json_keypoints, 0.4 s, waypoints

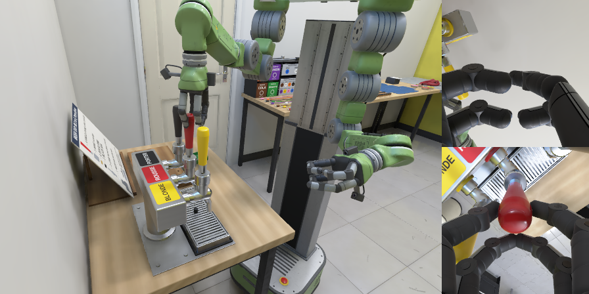R 589 -43 359, 0 0 -100, -84 -55 0, 24, tips 19 -20 145, 18 20 146, -18 5 143, -18 -4 143. L 520 283 293, 92 -36 -16, 40 85 35, 0, tips 0 0 146, 18 -11 108, -18 -11 108, -18 11 108. Base. Camera 998 455 605, -64 -62 -45, -71 70 4
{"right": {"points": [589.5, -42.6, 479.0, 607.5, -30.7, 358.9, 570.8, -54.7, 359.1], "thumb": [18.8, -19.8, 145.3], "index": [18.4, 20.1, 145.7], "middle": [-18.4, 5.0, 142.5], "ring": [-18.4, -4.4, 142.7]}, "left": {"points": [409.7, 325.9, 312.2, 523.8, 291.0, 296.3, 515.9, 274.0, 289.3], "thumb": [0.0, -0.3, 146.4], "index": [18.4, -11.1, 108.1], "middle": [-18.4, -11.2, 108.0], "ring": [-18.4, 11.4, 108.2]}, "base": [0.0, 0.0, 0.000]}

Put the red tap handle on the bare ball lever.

{"right": {"points": [605.9, -41.4, 478.1, 618.9, -46.8, 358.0, 591.8, -35.9, 358.1], "thumb": [18.9, 8.4, 131.9], "index": [17.4, -21.1, 121.7], "middle": [-18.4, -26.1, 121.3], "ring": [-18.4, 26.3, 121.4]}, "left": {"points": [409.8, 325.9, 312.1, 523.9, 291.0, 296.1, 516.0, 273.9, 289.2], "thumb": [0.3, -0.9, 146.2], "index": [18.4, -11.7, 108.7], "middle": [-18.4, -11.8, 107.8], "ring": [-18.4, 11.4, 108.7]}}
